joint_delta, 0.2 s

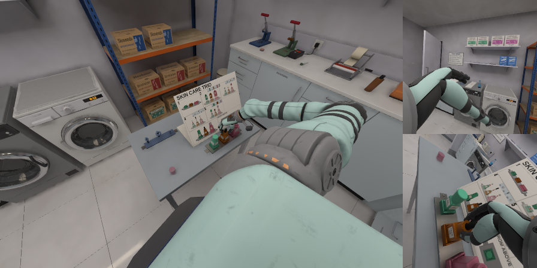R joints -37 74 7 101 115 -41 -40, 255 -506 81, -1 -1 -100, 88 47 -1, 19, tips 12 24 104, 20 55 105, 5 55 104. L joints -46 55 69 130 118 -44 49, 283 452 471, 65 -61 -46, -76 -51 -40, 81, tips 13 10 103, 18 -89 104, 3 -89 105. Torso joints 410. Base. Head -49 51. Camera 43 -57 656, 41 -47 -78, -75 -66 0

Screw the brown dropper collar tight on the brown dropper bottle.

R448557466561240675829485t504517494i498490497m500492497 L500498498501499501499500 T501 B500500500 E500500
